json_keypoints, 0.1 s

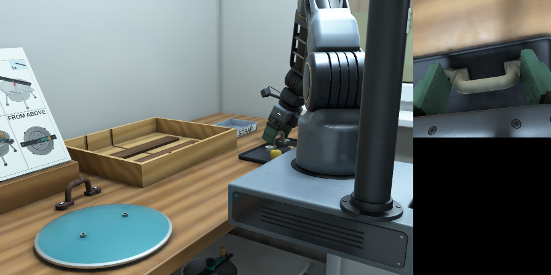R 365 -372 41, 41 -3 -91, -6 -100 1, 80. Base. Camera -207 797 368, 56 -79 -25, -81 -58 -1
{"arm": {"points": [315.8, -368.1, 150.5, 368.3, -322.1, 40.8, 361.9, -422.2, 41.6]}, "base": [0.0, 0.0, 0.000]}

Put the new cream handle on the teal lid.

{"arm": {"points": [315.7, -368.1, 150.5, 367.1, -340.1, 40.9, 363.0, -404.3, 41.5]}}
